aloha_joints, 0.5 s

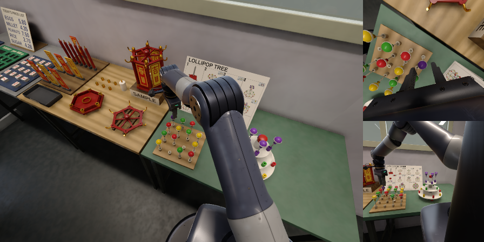R joints -48 61 49 0 71 -91, 472 451 128, 0 -1 -100, 67 75 -1, 41. Torso joints 539. Base. Camera 9 187 757, 55 26 -80, 42 -91 0
[-0.831, 1.071, 0.848, -0.005, 1.231, -1.580, 0.37, 0.539, 0.000, 0.000, 0.000]

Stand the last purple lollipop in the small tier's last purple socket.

[-0.832, 1.109, 0.872, -0.005, 1.167, -1.578, 0.37, 0.539, 0.000, 0.000, 0.000]
